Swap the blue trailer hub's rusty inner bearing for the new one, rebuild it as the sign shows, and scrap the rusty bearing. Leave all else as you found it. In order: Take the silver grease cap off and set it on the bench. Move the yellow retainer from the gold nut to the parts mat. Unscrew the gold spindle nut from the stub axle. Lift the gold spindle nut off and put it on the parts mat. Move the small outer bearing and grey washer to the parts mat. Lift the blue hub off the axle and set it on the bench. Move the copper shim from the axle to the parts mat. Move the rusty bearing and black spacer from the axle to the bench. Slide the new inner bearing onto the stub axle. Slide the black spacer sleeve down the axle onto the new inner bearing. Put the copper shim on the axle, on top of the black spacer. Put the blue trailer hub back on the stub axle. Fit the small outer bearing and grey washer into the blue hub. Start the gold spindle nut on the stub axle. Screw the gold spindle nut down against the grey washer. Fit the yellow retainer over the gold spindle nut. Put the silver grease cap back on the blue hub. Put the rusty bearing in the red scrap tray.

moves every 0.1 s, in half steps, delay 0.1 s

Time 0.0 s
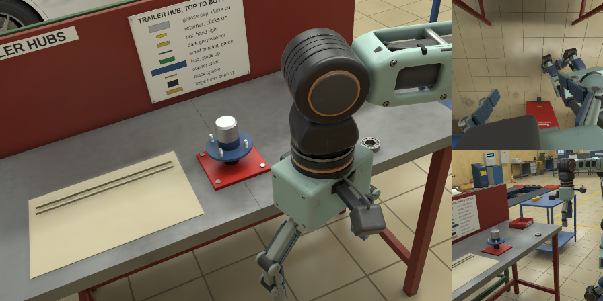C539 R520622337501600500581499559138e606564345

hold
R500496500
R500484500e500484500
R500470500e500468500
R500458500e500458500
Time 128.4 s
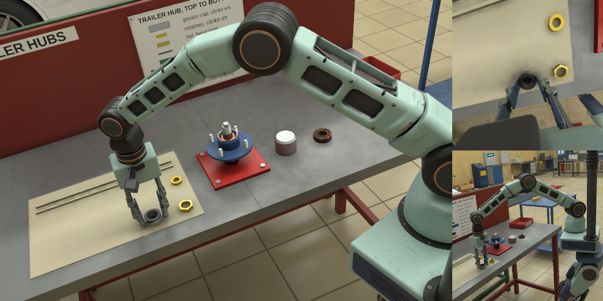C539 R436686429500600501593500537046e510574408

R500500500500500500490
R500500500500500500490
R500500500500500500490
hold
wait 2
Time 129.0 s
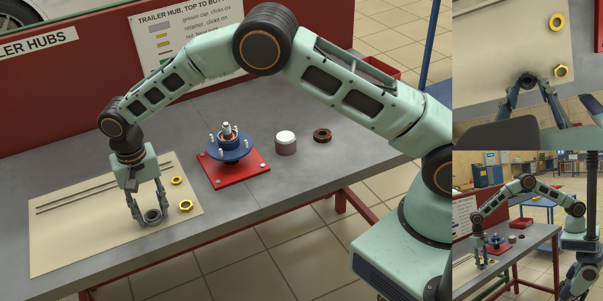C539 R436686429500600501593500537046e510574408

hold
R500486500
R501468502
R504440503
R508420507
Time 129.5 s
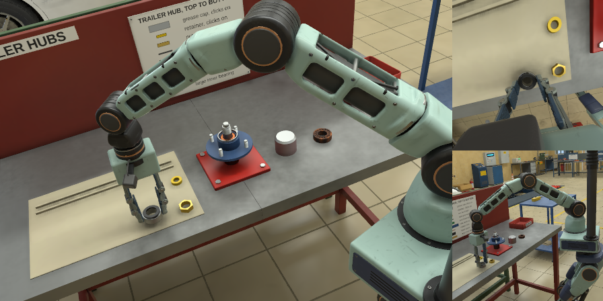C539 R436681429500600501593500537046e511572408

R516408515
R525408524
R536416534
R545428543
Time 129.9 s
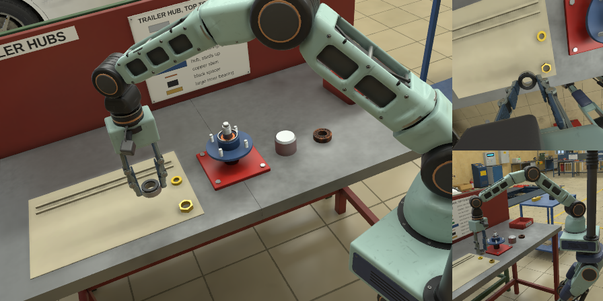C539 R440662433499600501593500537046e518563407

R555440553
R562450559
R566462563
R567472565
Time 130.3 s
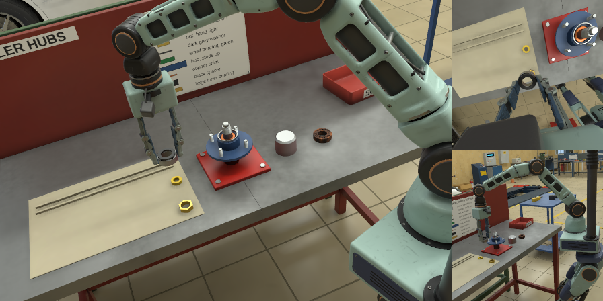C539 R452650444500600500593500537046e528555410

R570482566
R570490566
R571496568
R572502570
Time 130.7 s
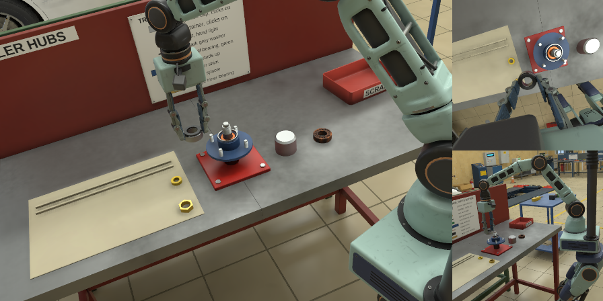C539 R468646459500600500593500537046e538550413

R568506567
R562508559
R546508544
R529506528
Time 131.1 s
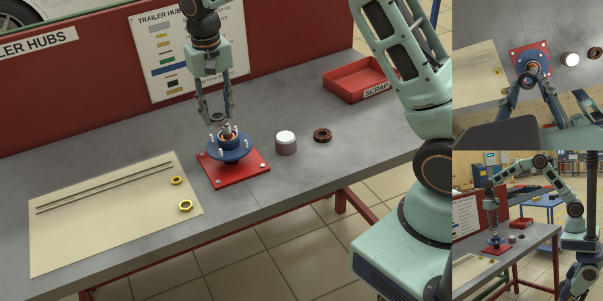C539 R482648472500600500593500537046e544548417

R513504514
R504500503
hold
hold
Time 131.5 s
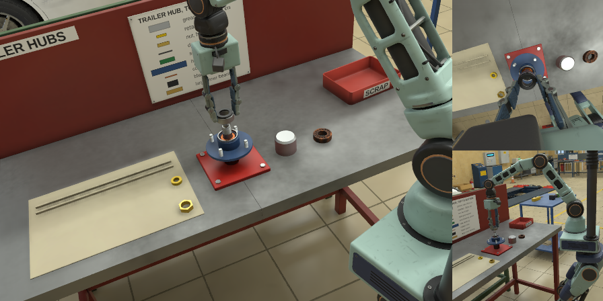C539 R485648475500600500593500537046e545548419

R499512498
R497524499
R498532501e497508512
R500534500
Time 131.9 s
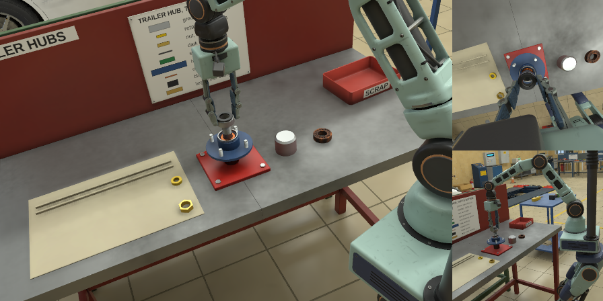C539 R484652475500600500593500537046e545549419

R503532501
R500526500
hold
R499508498
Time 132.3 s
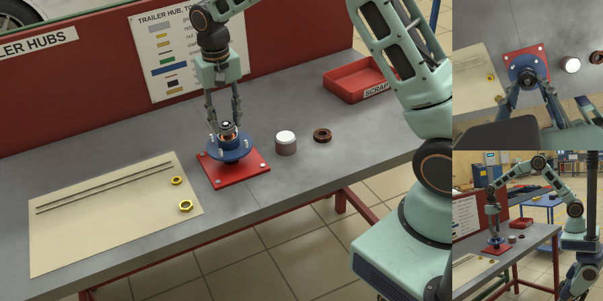C539 R484658475500600500593500537046e544550421

hold
hold
R500520500
R500534500
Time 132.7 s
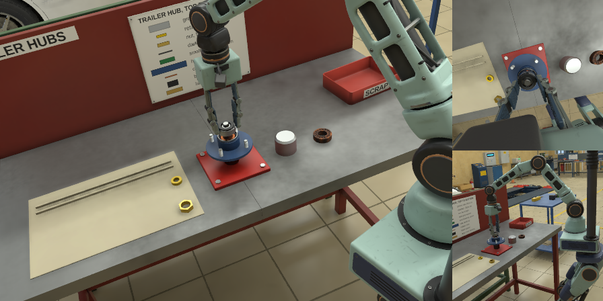C539 R484658475500600501593500537046e543550421

R500534500
R500524500
hold
hold
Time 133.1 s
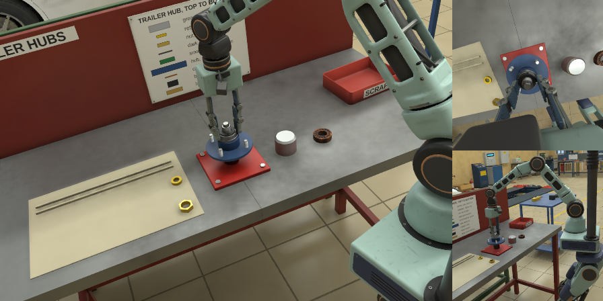C539 R484662475500600501593500537046e542552423

R499508498
R499502498
hold
hold
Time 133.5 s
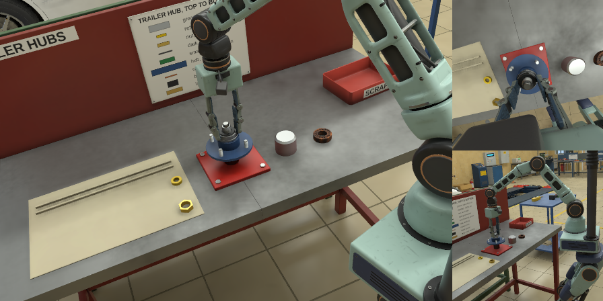C539 R484662475500600501593500537046e542552422

R500502500500500500520
hold
hold
hold
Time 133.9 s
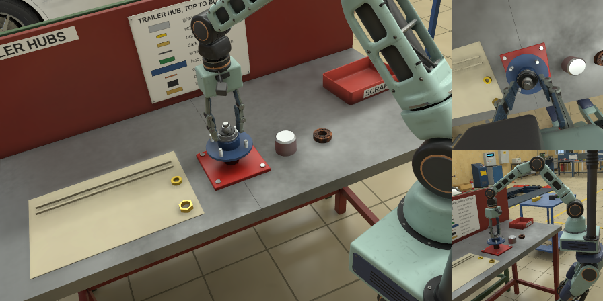C539 R484663475500600501593500537063e542552422

hold
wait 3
R500488500
R500472500500498500484
R499448498500486500500
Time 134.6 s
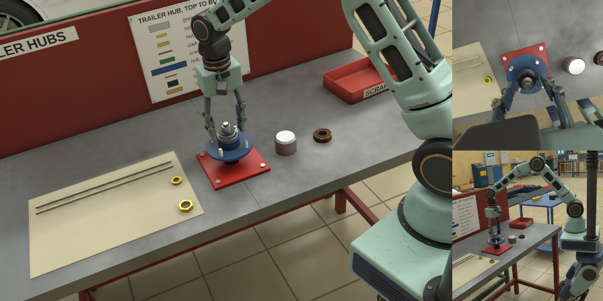C539 R484662475500600500593500537066e543551422

R497434495499474498500
R486438480499468498500
R470458461500466500500
R453484440500466500500
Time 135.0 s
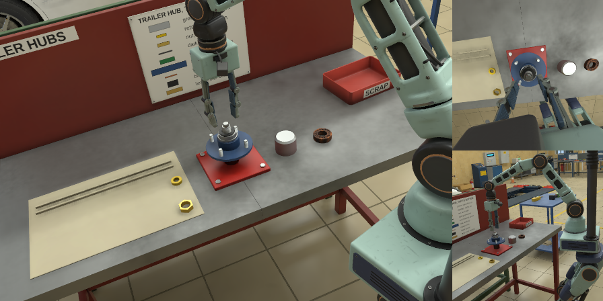C539 R483649473500600500586500551050e546548420

R445508427500468500500
R440528422499468498500
R442538426500466500500
R444548430500466500500
